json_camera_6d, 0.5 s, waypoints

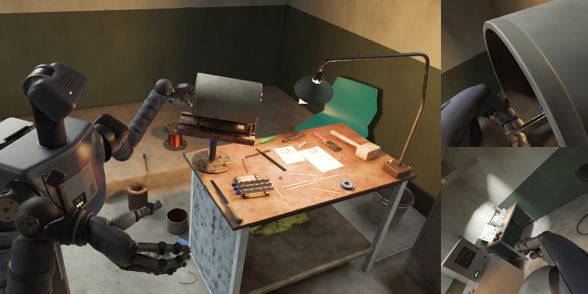R -91 143 681, 85 -14 52, 49 58 -65, 96, tips 15 -12 123, 21 106 124, 4 106 125, -13 107 122, -28 104 102. L -135 -205 1772, 30 62 72, -23 78 -57, 3, tips 15 -37 124, 21 -56 125, 4 -55 125, -13 -52 122, -28 -52 110. Base. Camera 1135, 7 -84 -54
{"right": {"position": [-0.091, 0.143, 0.681], "rotation": [0.207, -0.804, -0.557, 0.492, 0.578, -0.651], "gripper": 0.096, "thumb": [0.015, -0.012, 0.123], "index": [0.021, 0.106, 0.124], "middle": [0.004, 0.106, 0.125], "ring": [-0.013, 0.107, 0.122], "little": [-0.028, 0.104, 0.102]}, "left": {"position": [-0.135, -0.205, 1.772], "rotation": [0.924, -0.006, -0.383, -0.233, 0.785, -0.574], "gripper": 0.003, "thumb": [0.015, -0.037, 0.124], "index": [0.021, -0.056, 0.125], "middle": [0.004, -0.055, 0.125], "ring": [-0.013, -0.052, 0.122], "little": [-0.028, -0.052, 0.110]}, "base": [0.000, 0.000, 0.000]}

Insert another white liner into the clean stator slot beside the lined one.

{"right": {"position": [-0.091, 0.143, 0.681], "rotation": [0.207, -0.804, -0.557, 0.492, 0.578, -0.651], "gripper": 0.096, "thumb": [0.015, -0.012, 0.123], "index": [0.021, 0.106, 0.124], "middle": [0.004, 0.106, 0.125], "ring": [-0.013, 0.107, 0.122], "little": [-0.028, 0.104, 0.102]}, "left": {"position": [-0.125, -0.204, 1.773], "rotation": [0.924, -0.006, -0.383, -0.232, 0.785, -0.574], "gripper": 0.000, "thumb": [0.013, -0.048, 0.120], "index": [0.020, -0.050, 0.123], "middle": [0.004, -0.052, 0.124], "ring": [-0.012, -0.050, 0.121], "little": [-0.028, -0.052, 0.110]}, "base": [0.000, 0.000, 0.000]}
